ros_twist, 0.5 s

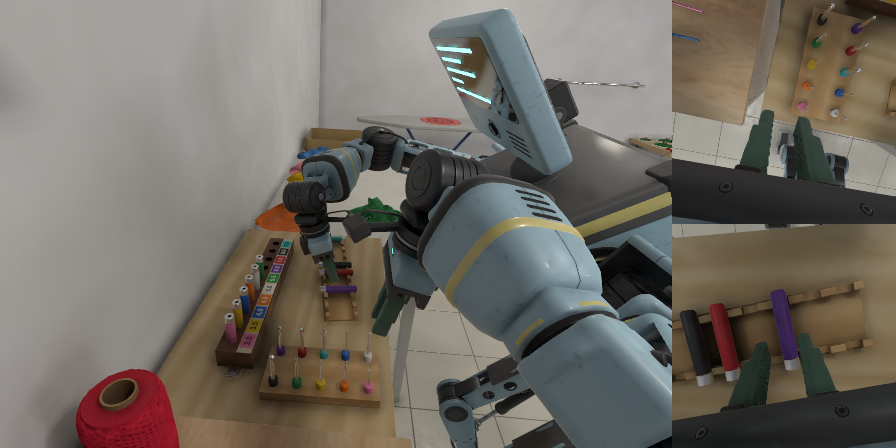R 485 -79 67, -32 -5 -94, -17 99 0, 27. L 395 252 225, 26 1 -97, 1 -100 -1, 21. Base. Camera 441 647 567, 5 -89 -45, -100 -8 4

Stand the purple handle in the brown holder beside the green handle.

right_twist: {linear: {x: -0.008, y: 0.002, z: -0.008}, angular: {x: -0.02, y: 0.02, z: -0.02}}
right_gripper: {position: 0.027}
left_twist: {linear: {x: 0.000, y: 0.000, z: 0.000}, angular: {x: 0.00, y: 0.00, z: 0.00}}
left_gripper: {position: 0.021}
cmd_vel: {linear: {x: 0.000, y: 0.000}, angular: {z: 0.000}}
